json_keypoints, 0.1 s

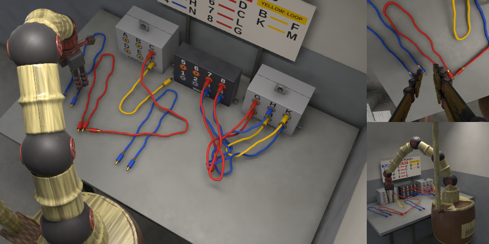R 504 373 142, -1 -1 -100, -34 -94 1, 26. Base. Camera -112 -385 1450, 44 23 -87, 50 -86 2
{"arm": {"points": [504.9, 374.1, 261.5, 511.9, 395.0, 141.3, 496.2, 351.6, 141.7]}, "base": [0.0, 0.0, 0.000]}

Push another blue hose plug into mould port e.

{"arm": {"points": [492.7, 395.9, 237.4, 489.3, 418.7, 117.4, 492.8, 372.6, 117.5]}}
